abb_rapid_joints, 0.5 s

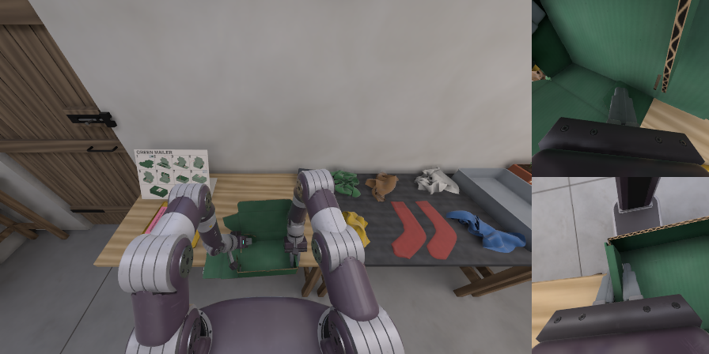R joints -9 68 -5 109 5 33 2, 336 -132 25, -43 -2 -90, -3 100 0, 14. L joints -1 36 52 96 134 44 -139, 425 74 49, 42 -50 -75, 19 86 -47, 0. Torso joints 765. Base. Camera 23 0 846, 73 -1 -69, -1 -100 0
T_ROB_R: MoveAbsJ [-9.1,67.8,-5.1,109.3,5.5,33.4,2.1], vmax, fine, tool0;
T_ROB_R: g_MoveTo 14.1;
T_ROB_L: MoveAbsJ [-0.6,35.8,51.6,96.3,133.7,43.7,-138.7], vmax, fine, tool0;
T_ROB_L: g_MoveTo 0.0;
Set_torso [765.3];
Set_base [0.0,0.0,0.0];

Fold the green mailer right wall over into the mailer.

T_ROB_R: MoveAbsJ [-8.9,70.0,-5.4,106.7,5.2,37.2,2.0], vmax, fine, tool0;
T_ROB_R: g_MoveTo 12.4;
T_ROB_L: MoveAbsJ [19.1,39.8,38.8,104.3,95.3,36.6,-115.7], vmax, fine, tool0;
Set_base [-0.1,0.0,0.0];
